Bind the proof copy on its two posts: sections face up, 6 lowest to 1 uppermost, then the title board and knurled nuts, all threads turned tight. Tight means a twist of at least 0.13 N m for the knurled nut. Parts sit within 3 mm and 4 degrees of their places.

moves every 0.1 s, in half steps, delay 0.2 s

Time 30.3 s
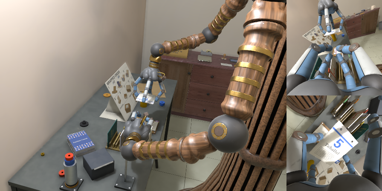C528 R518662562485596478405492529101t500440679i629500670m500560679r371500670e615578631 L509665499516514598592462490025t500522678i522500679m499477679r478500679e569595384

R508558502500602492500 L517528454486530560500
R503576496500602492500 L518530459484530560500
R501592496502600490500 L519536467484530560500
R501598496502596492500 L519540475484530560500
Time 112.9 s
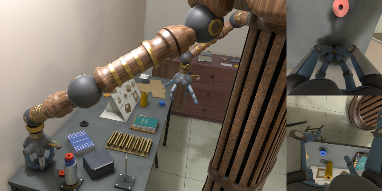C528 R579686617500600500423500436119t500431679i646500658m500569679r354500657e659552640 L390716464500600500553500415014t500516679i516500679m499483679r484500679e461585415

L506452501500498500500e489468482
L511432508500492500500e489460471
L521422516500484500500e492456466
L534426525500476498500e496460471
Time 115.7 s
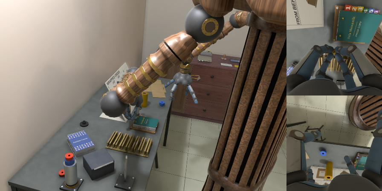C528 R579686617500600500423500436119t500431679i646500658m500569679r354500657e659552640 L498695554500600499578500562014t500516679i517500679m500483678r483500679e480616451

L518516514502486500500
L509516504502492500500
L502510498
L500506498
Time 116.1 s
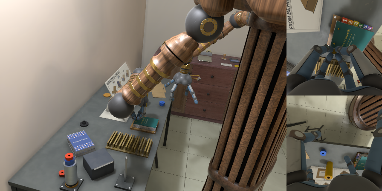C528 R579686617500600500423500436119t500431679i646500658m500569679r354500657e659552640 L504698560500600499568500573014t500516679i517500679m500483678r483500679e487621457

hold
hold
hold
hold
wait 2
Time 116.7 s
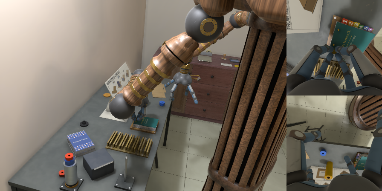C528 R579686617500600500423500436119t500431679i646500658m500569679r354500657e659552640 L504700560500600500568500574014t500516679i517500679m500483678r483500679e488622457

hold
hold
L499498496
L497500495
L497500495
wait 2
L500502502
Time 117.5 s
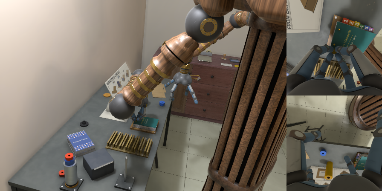C528 R579686617500600500423500436119t500431679i646500658m500569679r354500657e659552640 L504700560500600500568500574014t500516679i517500679m500483678r483500679e488622456

L500506508
L500510512
L500510512
L498510508
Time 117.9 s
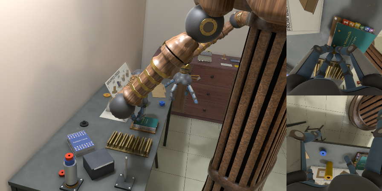C528 R579686617500600500423500436119t500431679i646500658m500569679r354500657e659552640 L504701561500600500568500574014t500516679i517500679m500483678r483500679e488622458

L500510502
L500508498
L501506496
L500506498e496496507
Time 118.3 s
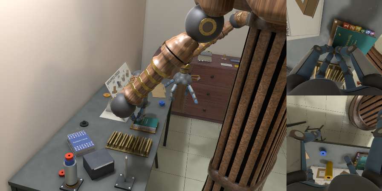C528 R579686617500600500423500436119t500431679i646500658m500569679r354500657e659552640 L504704563500600500568500574014t500516679i517500679m500483678r483500679e489622460

L500506498m500502499r505499497
L500504498
L499504496
L499504496
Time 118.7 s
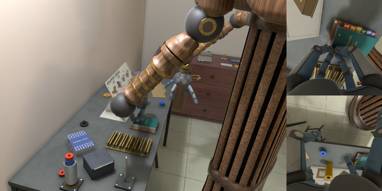C528 R579686617500600500423500436119t500431679i646500658m500569679r354500657e659552640 L504705563500600500568500574014t500516679i517500679m500483679r484500679e489622460

hold
hold
L498500498500522500500
L498500498500550500500e468472516
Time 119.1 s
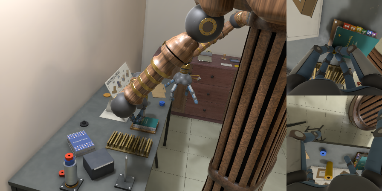C528 R579686617500600500423500436119t500431679i646500658m500569679r354500657e659552640 L504706563500600500568500574014t500516679i516500679m500483678r484500679e489622460

L498500498500578500500
L498500498500598500500e442446527
L498500498500606500500
L498498498500608500500e446438534
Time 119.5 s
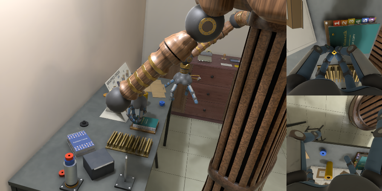C528 R579686617500600500423500436119t500431679i646500658m500569679r354500657e659552640 L504706563500600500592500538014t500516679i516500679m500483678r484500679e483617462

L498498498500610498500
L498500498500610498500e455438540
L498500498500608500500
L498498498500608500500e467440544
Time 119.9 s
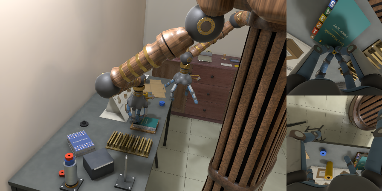C528 R579686617500600500423500436119t500431679i646500658m500569679r354500657e659552640 L504706563500600500591500459014t500516679i516500679m500483678r484500678e472604468

L498498498498610498500
L498498498498610498500e477442546
L498500498500608500500
L498500498500608500500e487444546
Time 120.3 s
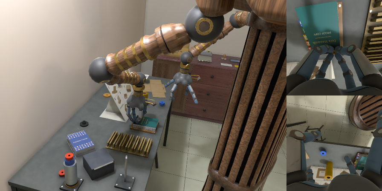C528 R579686617500600500423500436119t500431679i646500658m500569679r354500657e659552640 L504706563500600500532500405014t500516679i516500679m500483678r484500678e464591477

L500498498500608500500
L500498498500606498500e493450546
L498498498500604498500t500497498i495500497m500503499r504499498
L500498498500602500500e501456545
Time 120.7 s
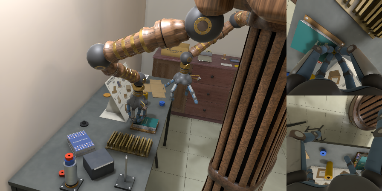C528 R579686617500600500423500436119t500431679i646500658m500569679r354500657e659552640 L504706563500600500454500411014t500516678i516500679m500483678r484500678e460579486

L500498498500602500500
L500498498500602500500t500498499e506460544
L500498498500602500500
L500498498500602500500e510464541
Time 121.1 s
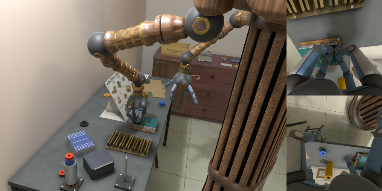C528 R579686617500600500423500436119t500431679i646500658m500569679r354500657e659552640 L504706563500600500405501469013t500516678i516499678m500483679r484500678e459569494

L500498498500604500500
L500498498500604500500e514464542
L499498496500602500500i496501498
L499498496500602500500
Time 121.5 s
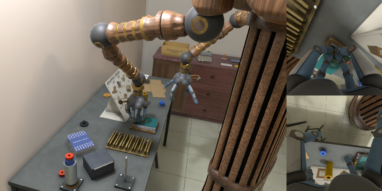C528 R579686617500600500423500436119t500431679i646500658m500569679r354500657e659552640 L504706563501600500411500545014t500516678i516499678m500483679r484500678e461561503

L501498496500594500500
L501498496500574500500m501503498e500506498
L499498496500550500500e493520482
L499498496500524500500i496501498
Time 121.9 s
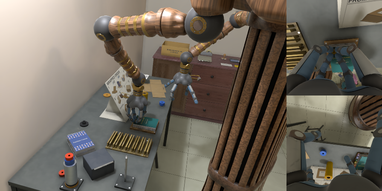C528 R579686617500600500423500436119t500431679i646500658m500569679r354500657e659552640 L504706563500600500463500593014t500516678i516500678m499483679r484500678e464555510

Lr504498498
Lm501503499
hold
Rt500499500i499500501m500501500r501500501
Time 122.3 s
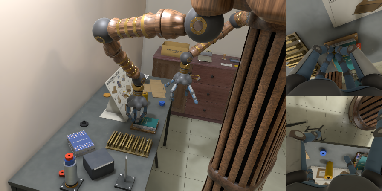C528 R579686617500600500423500436119t500431679i646500658m500569679r354500657e659552640 L504706563500600499479501598013t500516678i516500678m499483678r483500679e463557508

Rt500489502i492500507m500510502r509500507
Rt500478503i479500515m500525503r521500515
Rt500467500i470500518m500534500r530500518
Rt500471497i473500514m500529497r527500514
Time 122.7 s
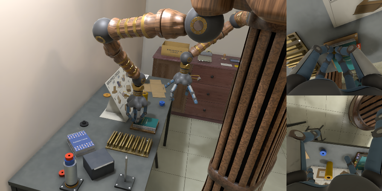C528 R579686617500600500423500436132t500424681i641500662m500576681r359500662e659552640 L504706563500600499479501598014t500516678i516500678m500483679r483500679e463557507

Rt500483497
Rt500493498
Ri497500501
Rm500501500
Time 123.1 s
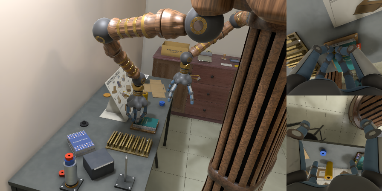C528 R579686617500600500423500436195t500391679i612500678m500608679r389500678e659552640 L504706563500600499478501598013t500516678i516500678m500483679r483500679e463557507

Rt500506500i497500500m500497500r504500500 Lt500498499i497500498r504499498
Rt500513500i492500500m500491500r509500500 L500498498500498500500t500499500i499500500m500501500r501500500e498514489
Rt500512500i488500500m500488500r513500500 L501498496500494500500t500501500i501500500m500499500r499500500e494526478
Rt500509500i488500500m500488500r512500500 L501500496500478500500i501500500m500499500r499500500e489542461
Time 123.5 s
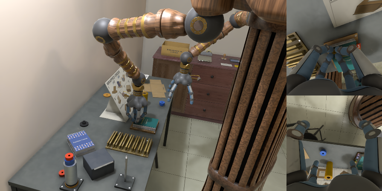C528 R579686617500600500423500436194t500394679i608500679m500607679r393500679e659552640 L504706563500600499478501598014t500516678i516500678m500483679r483500679e463557507

Rt500505500i488500500m500488500r512500500 L501500496502458500500t500502500i502500500m500498500r498500500e486560444
Rt500504500i488500500m500488500r512500500 L500498498502432500500t500503500i503500500m500497500r497500500
Rt500505500i488500500m500488500r513500500 L500498498500410500500
Rt500507500i488500500m500488500r513500500 L500500498500400500500
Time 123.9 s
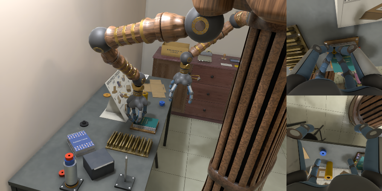C528 R579686617500600500423500436165t500406679i592500679m500591679r409500679e659552640 L504706563500600500456501590017t500518679i518500678m500481679r481500679e460565499

Rt500508500i488500500m500488500r513500500 L500500498500396500500t500501500
Rt500508500i488500500m500488500r513500500 L500500498500396502500i501500500
Rt500509500i488500500m500488500r512500500 L501500496500396502500e509548463
Rt500509500i488500500m500488500r512500500 L501500496502394500500
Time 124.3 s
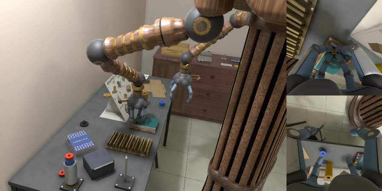C528 R579686617500600500423500436142t500415679i577500679m500576679r425500679e659552640 L504706563501600500406501535022t500520678i520500678m500479679r479500679e459576489

Rt500510500i488500500m500488500r512500500 L500498498502394500500
Rt500509500i488500500m500488500r512500500 L500498498500394500500t500501500e519552467
Rt500511500i488500500m500488500r512500500 L500500498500396500500
Rt500512500i488500500m500488500r512500500 L500500498500396502500
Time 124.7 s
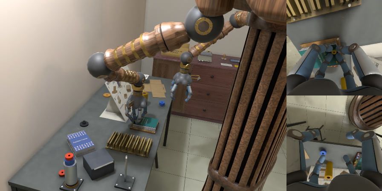C528 R579686617500600500423500436115t500427679i563500679m500562679r439500679e659552640 L504706563501600500410501457022t500521678i521500678m500479679r479500679e462587479

Rt500512500i488500500m500488500r512500500 L503500496500394502500e533556468
Rt500512500i488500500m500488500r512500500 L503500496500394500500
Rt500512500i488500500m500487500r512500500 L500500498502394500500
Rt500512500i488500500m500487500r512500500 L500498498502396502500e542554474
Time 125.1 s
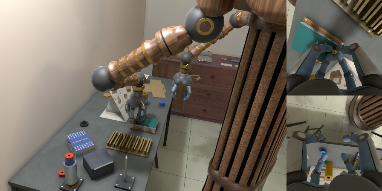C528 R579686617500600500423500436086t500442679i548500679m500547679r454500679e659552640 L504706563501600500468500405023t500522678i521500678m500479679r479500679e468599472

Rt500512500i487500500m500487500r512500500 L500498498500396502500
Rt500512500i487500500m500487500r512500500 L500500498500394500500
Rt500512500i488500500m500494500r506500500 L501500496500394500500e557554479
Rt500512500i494500500m500494500r506500500 L501500496500396502500
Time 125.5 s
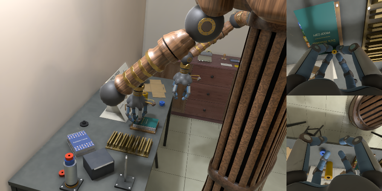C528 R579686617500600500423500436055t500457679i533500679m500532679r468500679e659552640 L504706563500600500545500411023t500522678i521500678m500479679r479500679e477611465

Rt500512500i496500500 L500500498500396502500e564550488
Rt500502499i495500498m500493498r506500498 L500500498500394502500
Rt500501499i499500499m500498499r502500499 L500498498500396502500t500499500i499500500m500502500r502500500e569544493
Rt500501499i499500499m500499499 L501500496502418502500t500496500i496500500m500505500r505500500
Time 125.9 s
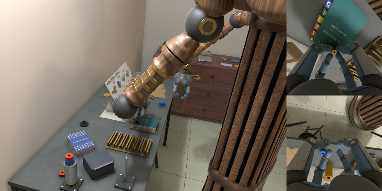C528 R579686617500600500423500436033t500472679i525500679m500525680r475500679e659552640 L504706563501600500596499470023t500522678i521500678m500479679r479500679e491623460

Rt500506499i496500498m500496498r504500498 L501502496502446502500m500505500r505500500
Rt500508498i491500496m500491496r509500496 L500502498500474502500t500496501i496500501m500506500r506500500
Rt500508497i489500495m500489495r511500495 L500500498500496502500t500496500i496500500m500506499r503500499
Rt500500501i505500502m500505502r495500502 L500500498500520500500t500499500i499500500m500502499e478488506
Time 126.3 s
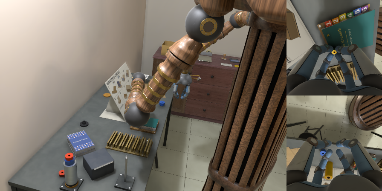C528 R579686617500600500423500436026t500475678i521500677m500521677r479500677e659552640 L504706563500600500597500524016t500518679i518500679m500483679r483500679e504631458

Rt500497503 L500500498500542500500t500497498i495500497m500506496r507500496
L500500498500568500500t500494496i491500494m501511494r511500494e447470508
L500500498502592500500t500492495i488500493m501513492r514500492
Rr499500501 L500498498500604498500m501513493e428450514
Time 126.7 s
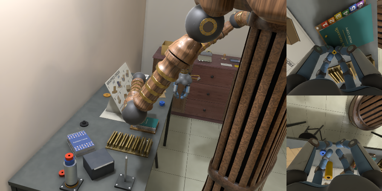C528 R579686617500600500423500436025t500477679i522500678m500522678r478500678e659552640 L504706563500600499600500503013t500517679i516500679m499484679r484500679e501630459

L500498498500606498500i490501494r513499493
L500498498500606498500e432442525
L501496496500604498500
L501498496500604498500
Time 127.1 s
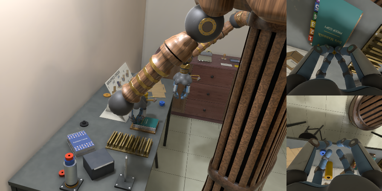C528 R579686617500600500423500436028t500476679i524500678m500523679r476500679e659552640 L504706563499600500574501433012t500516678i516500678m499485679r484500679e486620461

L500498498500604498500e448440535
R501498496 L500496498500606500500
L500496498498606500500
L501498496498604498500e463442542
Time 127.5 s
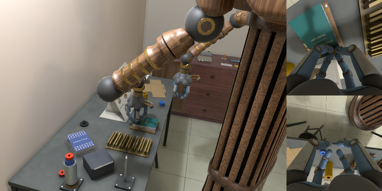C528 R579686617500600500423500436028t500476679i524500678m500524679r476500679e659552640 L504706563500600501504501400012t500516678i516500678m500485679r485500679e474607466

L499498496500604498500
L498496498500606500500
L498496498500606500500
L498498498500604500500e481444545
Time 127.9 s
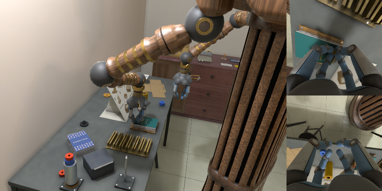C528 R579686617500600500423500436028t500476679i524500678m500524679r476500679e659552640 L504706563500600500431500428012t500516678i516500678m500485679r485500679e465595474

L499498496500604500500
L499496496500606500500
L498496498498606500500
L498498498498604500500e497452546
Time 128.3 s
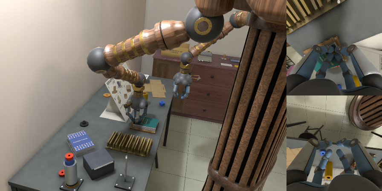C528 R579686617500600500423500436028t500476679i524500678m500524679r476500679e659552640 L504706563500600500400500499012t500516678i516500678m500485679r485500679e461583483

L498496498500604498500
L498496498500606498500e502454543
L498496498500606500500
L498496498500602500500
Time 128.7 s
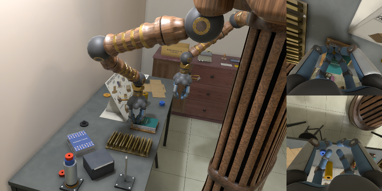C528 R579686617500600500423500436028t500476679i524500678m500524679r476500679e659552640 L504706563501600500429501571012t500516678i516500678m500485679r485500679e460573492

L498498498500600500500e509464538
L498498498502588500500e504482519
L498496498502568500500e500504498
L498496498500540500500i490500495m499513493r512500494
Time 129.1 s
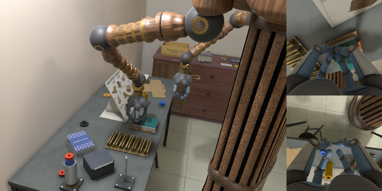C528 R579686617500600500423500436028t500476679i524500678m500524679r476500679e659552640 L504706563500600499498501600012t500516678i516500678m500485679r485500679e461564501

L498498498500516500500
hold
hold
L500498498500496500500t500495498i494500497m500508496r508499496
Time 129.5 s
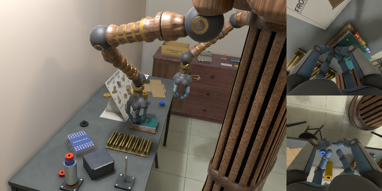C528 R579686617500600500423500436028t500476679i524500678m500524679r476500679e659552640 L504706563500600500524500597012t500516678i516500678m499485679r484500679e461563501

L500498498500492500500t500499499i498500499m500502499r502500499
L500498498500476500500t500501500i501500500m500499500r499500500
L500498498500454500500t500501500i501500500m500499500r499500500
L500498498500428500500t500502500i502500500m500499500r498500500
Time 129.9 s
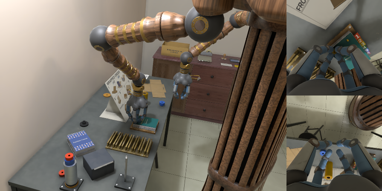C528 R579686617500600500423500436028t500476679i524500678m500524679r476500679e659552640 L504706563500600499519501598014t500517678i516500678m499484679r484500679e461564501

L501500496502410500500t500503499i503500499m500498499r498501499
L501500496502402500500t500502500e499542465
L501498496500398500500i501500500m499498499r498501500
L500498498500396500500m499499500r499500500
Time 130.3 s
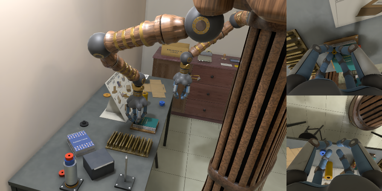C528 R579686617500600500423500436028t500476679i524500678m500524679r476500679e659552640 L504706563501600500463500593019t500520678i519500678m500482679r481500679e460570494

L500500498500394502500i500500501m500498500r498500500
L501500496500394502500t500501500i501500501e511548465
L501500496500394500500
L500500498500394500500i501500500
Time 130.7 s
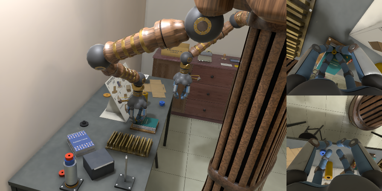C528 R579686617500600500423500436028t500476679i524500678m500524679r476500679e659552640 L504706563500600499408501538021t500520679i520500678m499480679r479500679e460580486

L501500496500394500500e521554463
L501498496502394502500
L500498498502394502500
L502500498500394500500e532556470
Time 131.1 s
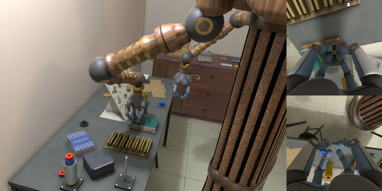C528 R579686617500600500423500436028t500476679i524500678m500524679r476500679e659552640 L504706563501600500408501460023t500521678i521500679m499479679r479500679e464591477

L501500496500394500500
L500500498500394500500
L500500498500392502500e548558473
L501500496500394502500
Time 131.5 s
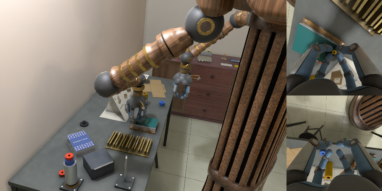C528 R579686617500600500423500436028t500476679i524500678m500524679r476500679e659552640 L504706563501600500465500406023t500521678i521500679m499479679r479500679e471604469

L500500498500394502500
L500500498500394500500e561552481
L501498496502394502500
L501498496502394502500e566548486
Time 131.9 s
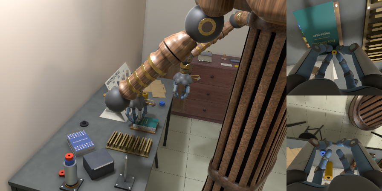C528 R579686617500600500423500436028t500476679i524500678m500524679r476500679e659552640 L504706563501600499544499410023t500521678i521500679m499479679r479500679e482617462

L502500498500394502500
L500500498500394502500e571544500
L500500498500396502500t500499500i499500500m501501500r502500500
L500498498502416502500t500496500i495500500m501505500r505500500
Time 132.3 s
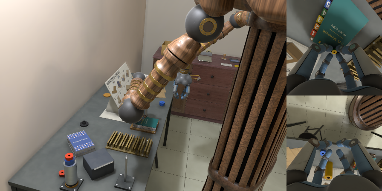C528 R579686617500600500423500436028t500476679i524500678m500524679r476500679e659552640 L504706563501600500595499470023t500521678i521500679m499479679r479500679e497627459

L503500496502446502500m500505500r505500500e536514503
L501500496500474502500t500496500i495500500m500505500r506500500
L498500498500496500500t500496501m500501500r506500500
L498500498500520500500t500496500i500500499r501500499
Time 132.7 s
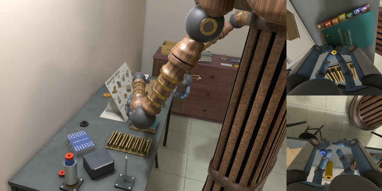C528 R579686617500600500423500436028t500476679i524500678m500524679r476500679e659552640 L504706563500600500597500524016t500517679i518500679m500482679r483500679e510634458

L498500498502540500500t500498498i495500497m499506497r505500497
L500500498502568500500t500496496i490500495m500511495r510499494e449476502
L500498498500592500500t500493495i487500494m500514493r514499493
L500498498500604500500m501513493r513499493e420454511
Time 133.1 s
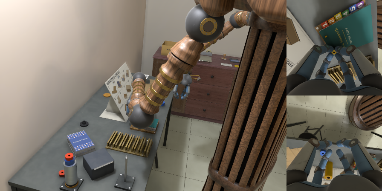C528 R579686617500600500423500436028t500476679i524500678m500524679r476500679e659552640 L504706563500600500600500504013t500516679i517500679m500483679r484501679e508633458

L500498498500606498500r513498493
L499498496500606498500
L501498496500606498500e428446523
L500498498500606498500i489501494
